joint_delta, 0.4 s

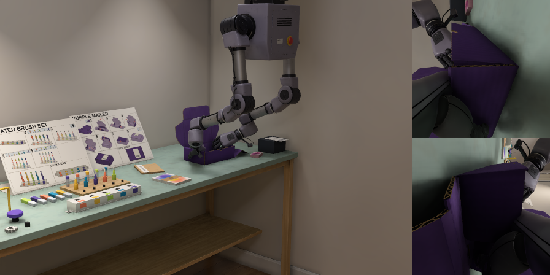R joints -14 -6 81 66 -39 -156, 380 -88 21, 79 2 -62, 0 100 2, 0, tips 16 47 120, 21 59 125, 5 56 124, -11 55 121, -30 55 109. L joints -14 0 84 67 -45 -149, 374 136 25, 74 -6 -67, 4 100 -4, 11, tips 12 -38 122, 22 -64 125, 5 -63 124, -12 -62 122, -31 -60 109. Torso joints 751. Base. Camera -1495 2268 693, 63 -76 -19, -77 -64 0

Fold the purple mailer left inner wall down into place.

R498512481573504422500t505530480i498477489m500490495r500496498l500499500 L507504471528511457489t505489497i499508498m500505499r500503499l500501500 T498 B500500500
